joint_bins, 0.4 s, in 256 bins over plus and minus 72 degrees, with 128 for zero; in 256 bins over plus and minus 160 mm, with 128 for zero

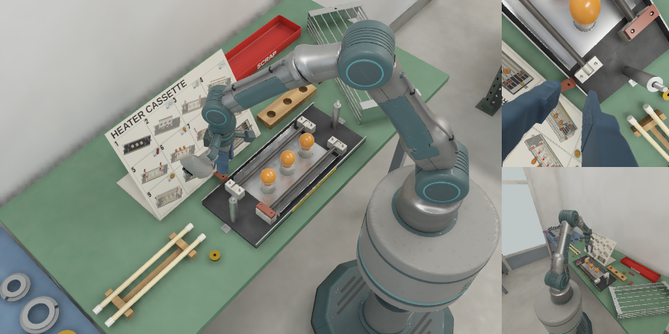R joints -32 29 102 2 48 0, 494 296 123, 1 3 -100, -52 86 2, 34. Torso joints 173. Base. Camera -171 858 1347, 41 -41 -82, -72 -69 -2

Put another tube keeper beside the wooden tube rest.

132 136 127 125 115 180 88 128 128 128 128
